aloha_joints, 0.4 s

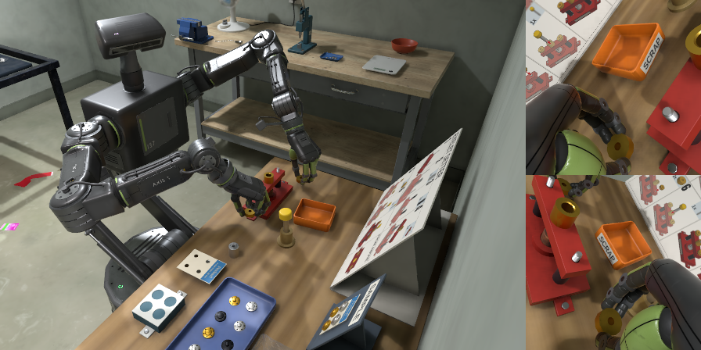R joints 94 46 -79 98 89 -68 11, 526 -135 65, -1 0 -100, 73 68 -1, 21, tips 15 29 124, 24 66 125, 6 65 125, -10 43 56, -22 42 51. L joints 124 32 -126 98 91 -42 42, 556 109 34, 1 2 -100, -91 41 0, 21, tips 14 -29 124, 24 -66 126, 6 -65 125, -10 -43 56, -22 -42 51. Torso joints 229. Base. Camera 970 -806 761, -42 70 -59, 86 51 0
[2.159, 0.564, -2.193, 1.706, 1.585, -0.730, 0.739, 0.22, 0.014, -0.029, 0.124, 0.024, -0.066, 0.126, 0.006, -0.065, 0.125, -0.010, -0.043, 0.056, -0.022, -0.042, 0.051, 1.648, 0.800, -1.372, 1.715, 1.551, -1.182, 0.192, 0.22, 0.015, 0.029, 0.124, 0.024, 0.066, 0.125, 0.006, 0.065, 0.125, -0.010, 0.043, 0.056, -0.022, 0.042, 0.051, 0.229, 0.000, 0.000, 0.000]

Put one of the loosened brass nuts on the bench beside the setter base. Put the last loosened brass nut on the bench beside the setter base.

[2.094, 0.580, -2.156, 1.716, 1.498, -0.740, 0.781, 0.07, 0.017, -0.049, 0.118, 0.022, -0.053, 0.122, 0.006, -0.057, 0.122, -0.010, -0.042, 0.056, -0.022, -0.042, 0.050, 1.577, 0.822, -1.430, 1.770, 1.440, -1.090, 0.281, 0.07, 0.017, 0.049, 0.117, 0.023, 0.055, 0.122, 0.005, 0.056, 0.121, -0.010, 0.043, 0.056, -0.021, 0.041, 0.052, 0.229, 0.000, 0.000, 0.000]
